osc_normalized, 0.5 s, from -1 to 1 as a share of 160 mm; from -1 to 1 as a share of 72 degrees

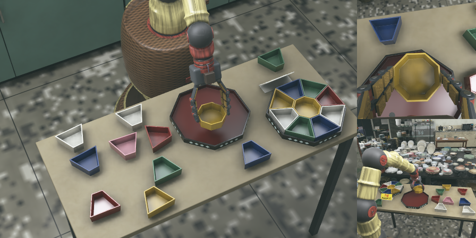R 605 -206 897, 40 -10 -91, -23 -97 0, 89. Camera 1572 -971 2439, -51 34 -79, 56 83 -1

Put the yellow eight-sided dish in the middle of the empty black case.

[-0.259, 0.174, -0.187, -0.001, -0.002, 0.074, -0.20]
